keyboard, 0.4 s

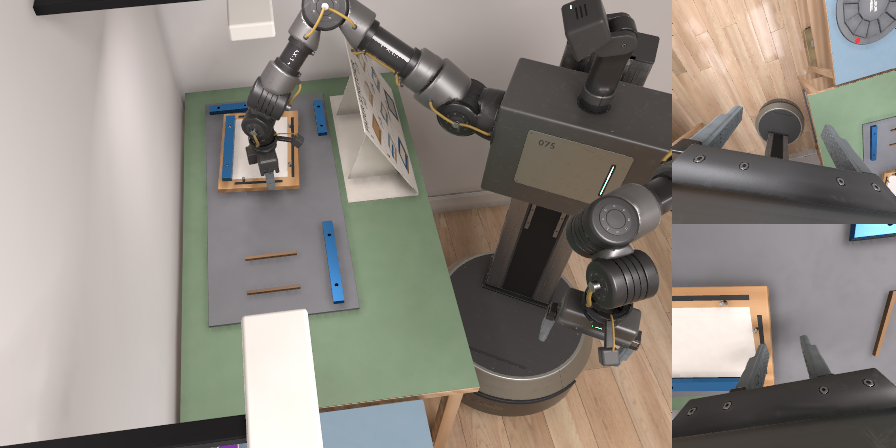R -201 1290 1114, 0 100 1, 26 1 -97, 44. L 385 1005 491, 0 100 0, -92 0 39, 110. Base. Camera 2166, -2 80 60, 100 2 0

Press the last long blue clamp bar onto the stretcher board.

R> d26 f1 s34 e16
